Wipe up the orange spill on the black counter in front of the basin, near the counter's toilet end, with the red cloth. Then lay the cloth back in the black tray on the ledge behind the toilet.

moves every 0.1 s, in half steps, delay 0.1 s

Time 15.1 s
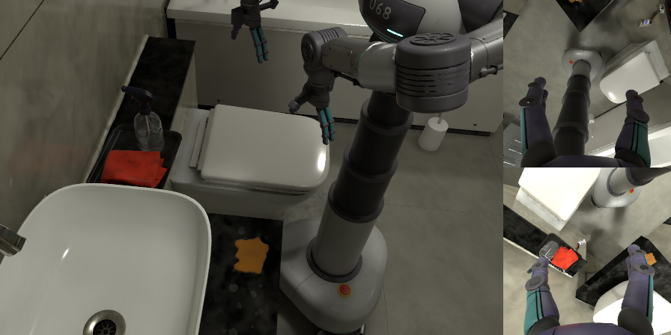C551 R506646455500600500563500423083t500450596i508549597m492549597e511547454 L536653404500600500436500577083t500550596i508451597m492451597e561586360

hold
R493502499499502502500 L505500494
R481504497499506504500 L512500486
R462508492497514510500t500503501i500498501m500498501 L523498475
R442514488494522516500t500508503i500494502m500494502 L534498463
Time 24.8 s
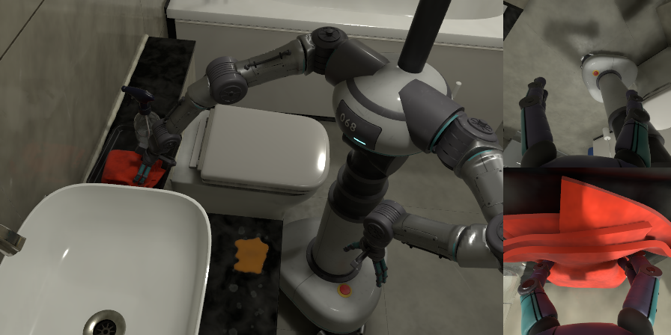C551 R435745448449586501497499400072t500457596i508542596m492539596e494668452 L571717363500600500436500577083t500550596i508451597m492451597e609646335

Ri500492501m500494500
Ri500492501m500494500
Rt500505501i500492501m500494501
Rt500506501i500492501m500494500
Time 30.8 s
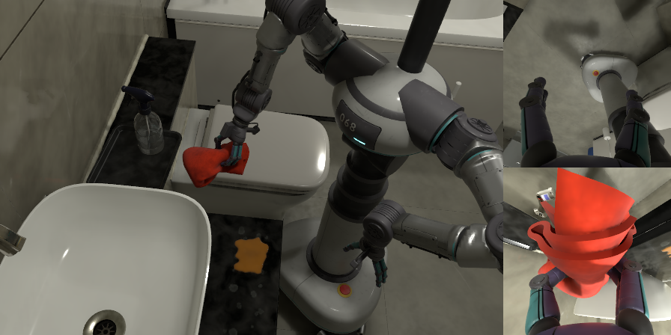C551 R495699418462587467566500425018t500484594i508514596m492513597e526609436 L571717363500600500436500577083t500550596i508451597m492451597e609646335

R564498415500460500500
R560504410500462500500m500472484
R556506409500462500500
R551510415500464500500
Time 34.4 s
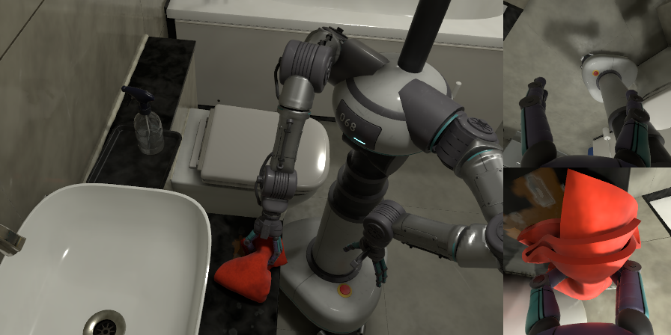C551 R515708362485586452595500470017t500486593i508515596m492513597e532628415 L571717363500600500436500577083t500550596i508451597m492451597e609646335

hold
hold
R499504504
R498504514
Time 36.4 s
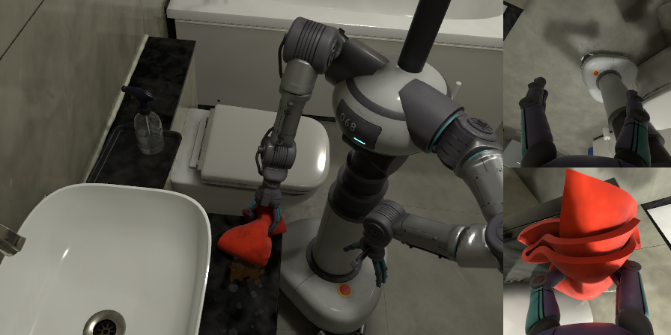C551 R516708381485587453595500470017t500486593i508515596m492513597e533620420 L571717363500600500436500577083t500550596i508451597m492451597e609646335

R501488508500502500500
R501468517500506500500
R494454532500514500500
R483448551502520501500
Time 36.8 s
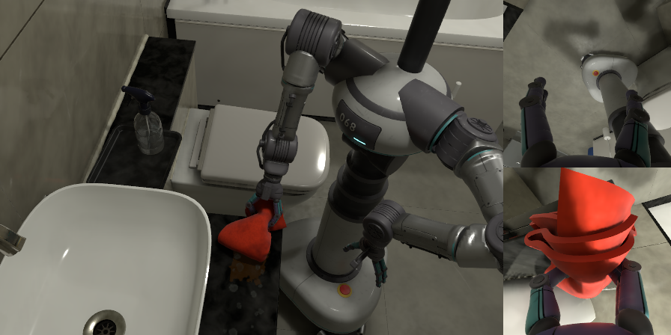C551 R516704383483587453594500466017t500485593i508515596m492513597e534617422 L571717363500600500436500577083t500550596i508451597m492451597e609646335

R468462569502528501500t500526485
R452482582500534500500
R444492589500536500500
R442494590500536500500
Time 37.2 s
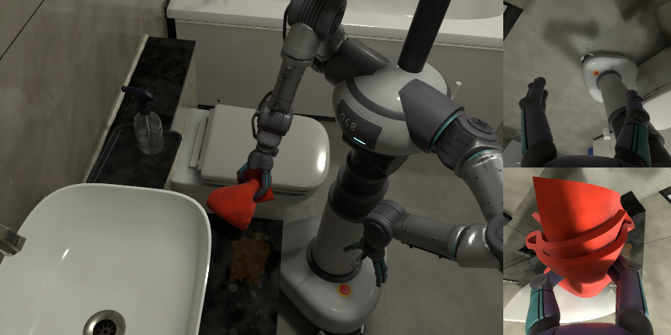C551 R508698399473587458585501447017t500485594i508514596m492513597e535609430 L571717363500600500436500577083t500550596i508451597m492451597e609646335

R439500585500538500500
R434506578500538500500
R428514570500538500500
R423522563500538500500t500527484
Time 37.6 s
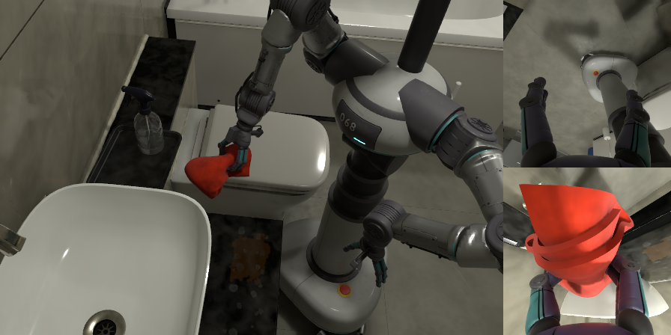C551 R494698417463587467567500426017t500484594i508513596m492513597e528608436 L571717363500600500436500577083t500550596i508451597m492451597e609646335

R417530555500536500500m500472484
R413534547499536502500
R411540540500536503500
R409544533502534501500
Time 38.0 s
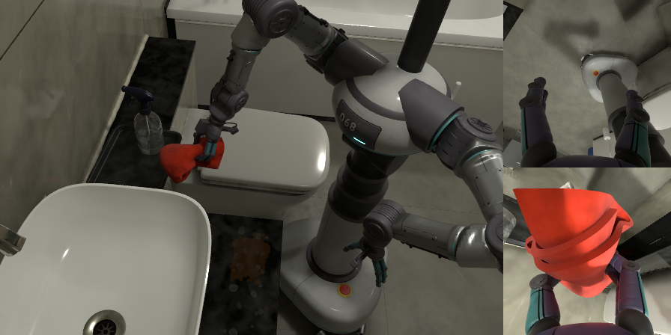C551 R476705429456587478546500411017t500484594i508513595m492513597e515614440 L571717363500600500436500577083t500550596i508451597m492451597e609646335

R408544532500534500500
R408544532499534502500
R409544531499534502500
R410544529500534500500
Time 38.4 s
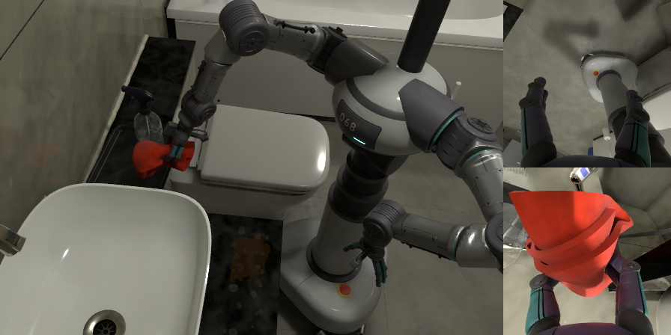C551 R456715436451587489523501403017t500484594i508513595m492512597e504627442 L571717363500600500436500577083t500550596i508451597m492451597e609646335

R412546530500532500500
R413550529499532502500
R432558521499524502500
R456564515499512502500
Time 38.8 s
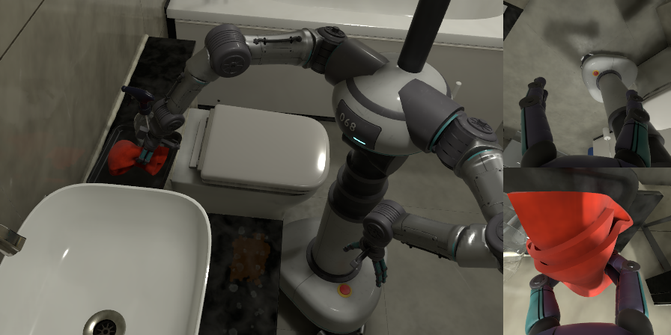C551 R438726443450587501501501400017t500484594i508513595m492512597e495644447 L571717363500600500436500577083t500550596i508451597m492451597e609646335

R475562511499506502500
R486556507
R496546502
R499536502
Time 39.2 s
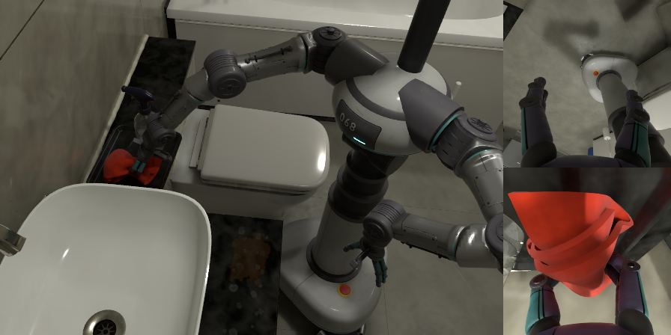C551 R433739445450587502498501400017t500484594i508513595m492512597e494662450 L571717363500600500436500577083t500550596i508451597m492451597e609646335

R500522500
hold
R500502500500504500500
hold
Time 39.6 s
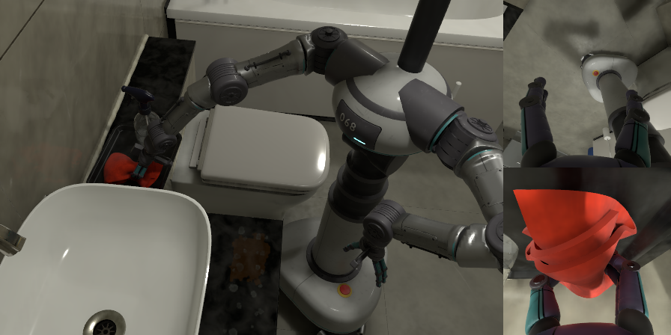C551 R433743445450587502498501400017t500484594i508513595m492512597e495668451 L571717363500600500436500577083t500550596i508451597m492451597e609646335

hold
hold
Rt500520492i500487496m500481492
Rt500499505i500511505m500507504
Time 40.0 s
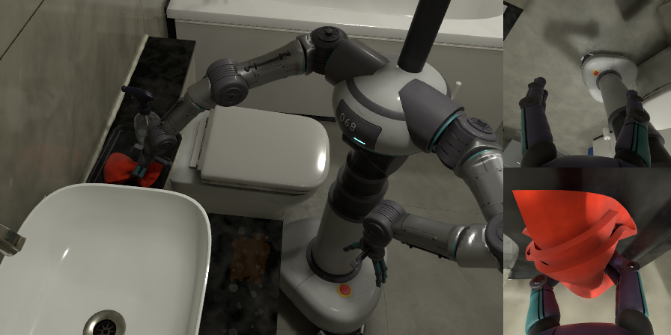C551 R433743445450587502497501400017t500484594i508513595m492512597e495668451 L571717363500600500436500577083t500550596i508451597m492451597e609646335

Rt500473504i500529503m500529502
R500500500500500500500t500468500i500534499m500535498
Rt500468495i500532494m500533493
Rt500476492i500517496m500518495
